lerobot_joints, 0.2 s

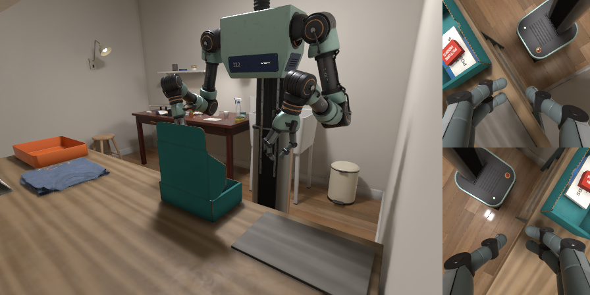R joints -12 16 133 34 -114 -16, 323 -215 972, 1 25 -97, 82 55 15, 26, tips 0 -22 145, 12 21 147, -12 21 147. L joints -12 15 133 32 -115 -17, 323 211 973, 1 -25 -97, -81 57 -15, 25, tips 0 22 145, 12 -21 147, -12 -21 146. Torso joints 832. Base. Camera 1030 514 1230, -76 -58 -29, -60 80 -2
{"right_j1.pos": -12.2, "right_j2.pos": 16.2, "right_j3.pos": 132.5, "right_j4.pos": 33.8, "right_j5.pos": -114.1, "right_j6.pos": -15.6, "right_grip.pos": 20, "right_thumb_x.pos": 0.0, "right_thumb_y.pos": -21.9, "right_thumb_z.pos": 145.4, "right_index_x.pos": 11.5, "right_index_y.pos": 20.9, "right_index_z.pos": 146.9, "right_middle_x.pos": -11.5, "right_middle_y.pos": 20.8, "right_middle_z.pos": 147.0, "left_j1.pos": -12.0, "left_j2.pos": 14.9, "left_j3.pos": 132.6, "left_j4.pos": 32.4, "left_j5.pos": -114.9, "left_j6.pos": -17.2, "left_grip.pos": 20, "left_thumb_x.pos": 0.0, "left_thumb_y.pos": 21.8, "left_thumb_z.pos": 145.2, "left_index_x.pos": 11.5, "left_index_y.pos": -20.7, "left_index_z.pos": 146.6, "left_middle_x.pos": -11.5, "left_middle_y.pos": -20.7, "left_middle_z.pos": 146.3, "t1.pos": 831.6, "forward.pos": 0.0, "left.pos": 0.0, "turn_left.pos": 0.0}

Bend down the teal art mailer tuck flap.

{"right_j1.pos": -3.8, "right_j2.pos": 18.4, "right_j3.pos": 127.9, "right_j4.pos": 43.5, "right_j5.pos": -113.6, "right_j6.pos": -2.4, "right_grip.pos": 20, "right_thumb_x.pos": 0.0, "right_thumb_y.pos": -22.5, "right_thumb_z.pos": 146.2, "right_index_x.pos": 11.5, "right_index_y.pos": 21.0, "right_index_z.pos": 146.9, "right_middle_x.pos": -11.5, "right_middle_y.pos": 20.9, "right_middle_z.pos": 147.0, "left_j1.pos": -4.2, "left_j2.pos": 16.9, "left_j3.pos": 128.5, "left_j4.pos": 42.0, "left_j5.pos": -113.4, "left_j6.pos": -3.6, "left_grip.pos": 20, "left_thumb_x.pos": 0.0, "left_thumb_y.pos": 22.6, "left_thumb_z.pos": 144.8, "left_index_x.pos": 11.5, "left_index_y.pos": -20.7, "left_index_z.pos": 147.2, "left_middle_x.pos": -11.5, "left_middle_y.pos": -21.1, "left_middle_z.pos": 146.4, "t1.pos": 831.6, "forward.pos": -0.2, "left.pos": 0.0, "turn_left.pos": 0.0}
